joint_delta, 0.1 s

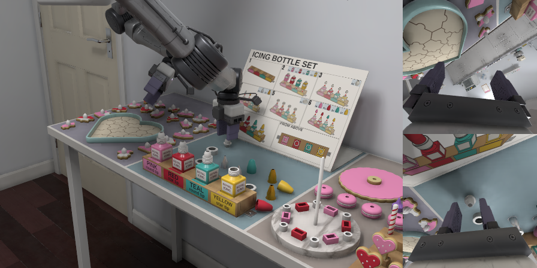R joints 44 -1 -97 71 -133 72 -137, 367 97 46, 0 0 -100, 62 -78 0, 38. L joints -21 45 -30 122 75 -80 34, 113 180 140, -50 -59 -64, 19 -79 59, 94. Torso joints 692. Base. Camera 363 -1196 570, -6 92 -38, 100 6 0

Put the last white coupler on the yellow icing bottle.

R497496498485500491494500 B500500500
